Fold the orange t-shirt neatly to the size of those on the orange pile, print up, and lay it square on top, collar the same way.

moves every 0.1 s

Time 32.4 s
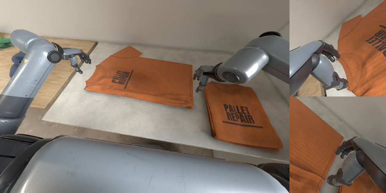C558 R568593325500600500524500597063t517507623i527587624m506587624r484587621e626547238 L416593360501600504476504403063t517493623i527414624m506413624r484414621e380581257 E508558

R509494532 L505494534498501501500
R509495532 L505495534
R508497530 L505497532499500500500
R507498527501501500500 L505498529
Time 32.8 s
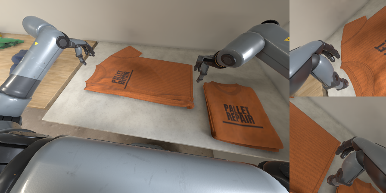C558 R572591339500600499524501597063t517507623i527587624m506587624r484587621e624552247 L418591374500600501475501403063t517493623i527414624m506413624r484414621e382576272 E508558

R506499522 L504499524499500500500
R505499518 L503499519
R503499510 L502499511
R501500503
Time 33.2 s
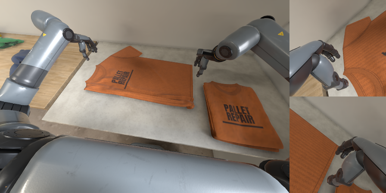C558 R575591346500600500525500597063t517507623i527587624m506587624r484587621e623555252 L420591383500600500475500403063t517493623i527414624m506413624r484414621e386574280 E508558

hold
hold
R500501504t500503500i500496500m500497500r500497500 L502501504t500497500i500503500m500503500r500502500
R501503509t500505500i500497500m500499500 L505503510t500495500m500501500r500503500
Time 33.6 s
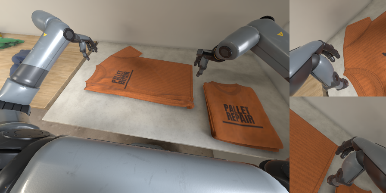C558 R575591347500600500525500597062t517507623i527586624m506586624r484586621e623555253 L420591383500600500475500403062t517493623i527414624m506414624r484414621e386574281 E508558

R501505513t500513500i499493500m500497500 L507505514500501500500t500487500i499507500m500503500
R501507515t500503500i500498500m500499500 L508505516t500497500i500502500m500501500
R502509516t500498500i500500501m500498500 L510507518t500502500i500500501m500502500
R501510517i500502500 L511509519
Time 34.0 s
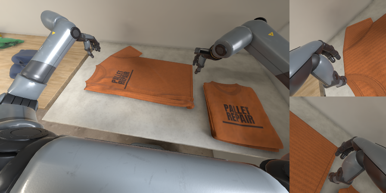C558 R576594353500600500525500597053t517514623i527582625m506584624r484584621e621557257 L424593390500600500474500403053t517486623i527418624m506416624r484417621e390575287 E508558

R501512518 L510511519i500499500
R501514518500501501500 L510513519
R501516516 L509515519
R501516514 L509516517
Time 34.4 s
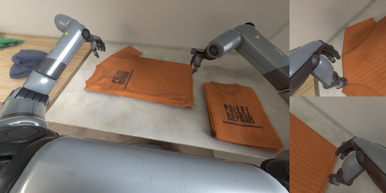C558 R576599360500600499526501597056t517511623i527583624m506583624r484584621e618561261 L428598397500600500474500403056t517489623i527417625m506417624r484417621e396576293 E508558

R501516511e494510506 L508517514
R501517509e494511505 L506517511
R501517507 L505518509
R500518506 L504518508
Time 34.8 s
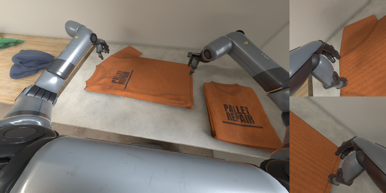C558 R577608365500600500526500597056t517511623i527583624m506583624r484584621e616565264 L431607403500600500474500403056t517489623i527417625m506417624r484417621e400578296 E508558

R500516505 L503518506
R500516503 L503517504
R500513501 L502514503
R500509501 L501511502
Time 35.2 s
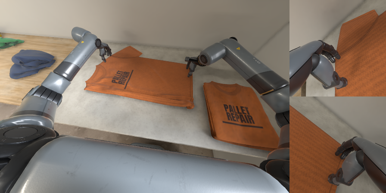C558 R577614366500600500526500597056t517511623i527583624m506583624r484584621e615567264 L433614405500600500474500403056t517489623i527417625m506417624r484417621e403580297 E508558

R500505500 L500506500
R500502500
hold
hold
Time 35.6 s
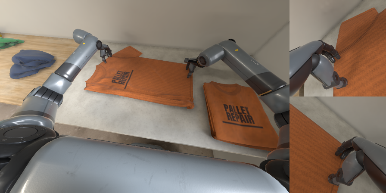C558 R577616367500600500526500597056t517511623i527583624m506583624r484584621e614568264 L433615405500600500474500403056t517489623i527417625m506417624r484417621e403581297 E508558

R500503500 L500503500
R500506500 L500506500
L501505500
L500502500
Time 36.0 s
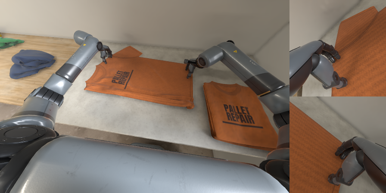C558 R577617367500600500526500597056t517511623i527583624m506583624r484584621e614569264 L433617405500600500474500403056t517489623i527417625m506417624r484417621e403582296 E508558

L500500500
hold
R500501500
R500502500 L500501500
R500502500 L500502500
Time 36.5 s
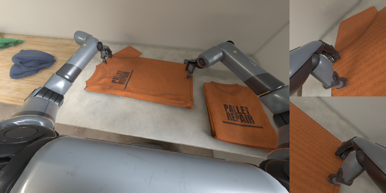C558 R577618367500600500526500597056t517511623i527583624m506583624r484584621e614569264 L433617405500600500474500403056t517489623i527417625m506417624r484417621e403582297 E508558

hold
R500501499
hold
hold
R500501500 L500501500
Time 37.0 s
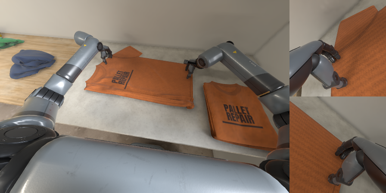C558 R577618367500600500526500597056t517511623i527583624m506583624r484584621e614569264 L433618405500600500474500403056t517489623i527417625m506417624r484417621e403582297 E508558

R500502500
L500501500
Rm500500501
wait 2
Rt499500500 L500501500
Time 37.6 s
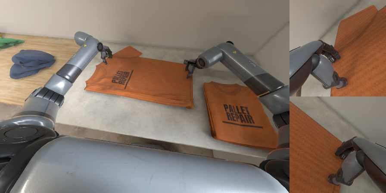C558 R577618367500600500526500597056t517510623i527583624m506583625r484584621e614569264 L433618406500600500474500403056t517489623i527417625m506417624r484417621e404582297 E508558

L500502500
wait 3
L500502500
Rt500500501
L500502500
hold
Rm500501500 Lt499500500
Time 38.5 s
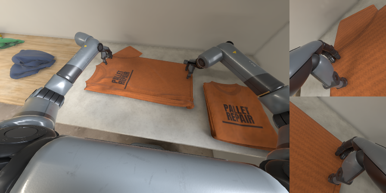C558 R577618367500600500526500597056t517511624i527583624m506583625r484584621e614569264 L433619406500600500474500403056t517489623i527417625m506417624r484417621e404582297 E508558

hold
Ri500497500m500497500r500497500 Lt500497500i500503500m500503500r500503500
R500502499t500502499i500495500m500495500r500495500 L500502499t500495500i500505500m500505500r500505500
R500502498 L499502498
R499502497t500503499i500495500m500495500r500495500 L499502498t500495500i500505500m500505500r500505500
R499502497t500504500i500495500m500495500r500495500 L499502497t500496500i500505500m500505500r500505500
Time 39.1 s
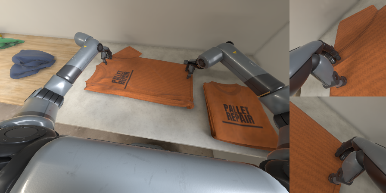C558 R577618366500600500526500597050t517512623i526579624m506579625r485579621e615569264 L433619405500600500474500403048t517486623i526421625m506421624r485421621e403582296 E508558

R499502497t500505500m500495500r500495500 L499502497t500496500i500505500m500505500r500505500
R499502497i500495500m500495500r500495500 L499502497t500496500i500505500m500505500r500506500
R500502497t500504500i500496500m500495500r500495500 L499502497t500496500i500505500m500505500r501506500
R500502497t500504500i500496500m500495500r500495500 Lt500496500i500505500m500505500r501506500
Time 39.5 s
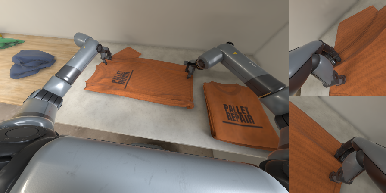C558 R576618365500600500526500597040t517517623i526573625m506573624r485573621e615569263 L432619404500600500474500403038t517482623i526427625m506427624r485428621e402583295 E508558

R500502497t500504500i500496500m500495500r500495500 L499502498t500496500i500505500m500505500r501506500
R500502497t500504500i500496500m500496500r500495500 L499502497t500496500i500505500m500505500r501506500
R500502497t500504500i500496500m500496500r500495500 L499502497t500496500i500505500m500505500r501506500
R499502497t500504500i500496500m500496500r500495500 L499502497t500496500i500505500m500505500r501506500
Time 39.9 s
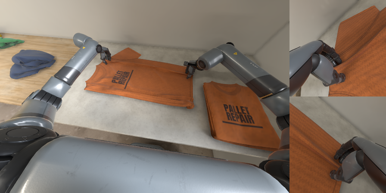C558 R576618364500600500526500597029t517522623i525568625m506567624r486566621e616568262 L432619403500600500474500403027t517477623i525433625m506434624r486436621e401583294 E508558

R499502497t500504500i500495500m500496500r500495500 L499502497t500496500i500505500m500505500r501506499
R500502497t500504500i500495500m500496500r500495500 L499502497t500496500i500505500m500505500r501506499
R500502497t500504500i500495500m500496500r500495500 L499502497t500496500i500505500m500505500r501506500
R499502497t500504500i500495500m500496500r500495500 L499502497t500496500i500505500m500505500
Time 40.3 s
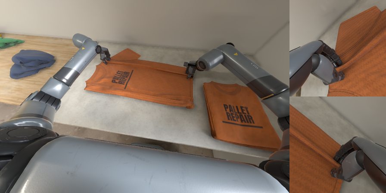C558 R576618363500600500526500597020t517527623i525563625m506562624r486560621e616568262 L432619402500600501474500403016t517472623i525439625m506440625r487443621e400583293 E508558

R499502497t500504500i500495500m500496500r500495500 L499502497t500496500i499505500m500505500r500505500
Rt500504500i499495500m500496500r500495500 L499502497t500495500i499506500m500505500r501506500
R500502498t500504500i499494500m500496500r500495500 Lt500495500i499506500m500505500r501506500
Rt500504500i499494499m500496500r500495500 Lt500495500i499506500m500505500
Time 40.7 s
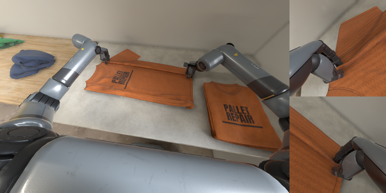C558 R575618362500600500526500597012t517530623i525559625m506558624r487555621e616568261 L431618401500600501474501403007t517468624i524444625m506445625r487449621e400583292 E508558

Rt500505500i499494499m500496500r500495500 Lt500495500i499507499m500506500
Rt500505500i499494500m500496500r500495500 Lt500494500m500506500
Rt500506500m500496500 Lt500496499i500504499m500502499
Rt500506500i499494499m500495500 Lt502480493i499512495m500506496
